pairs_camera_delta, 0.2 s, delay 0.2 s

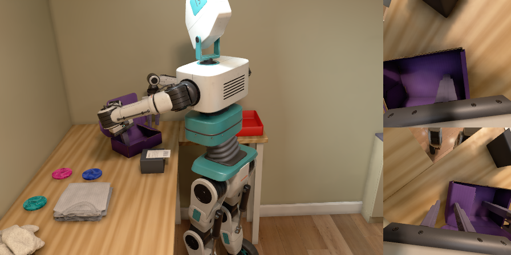R -218 -20 1964, -3 94 34, -69 23 -69, 44. L -347 112 1878, 15 84 52, -68 47 -56, 0. Base. Camera 873, -4 -91 -41

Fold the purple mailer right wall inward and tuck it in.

R: position x=-14 y=+35 z=+0 rotation rx=+1.5 ry=+0.4 rz=-1.1 grip=-1 | L: position x=+1 y=+7 z=+3 rotation rx=-0.2 ry=+0.2 rz=-0.2 | base forward=+0 left=+0 turn_left=+0.0
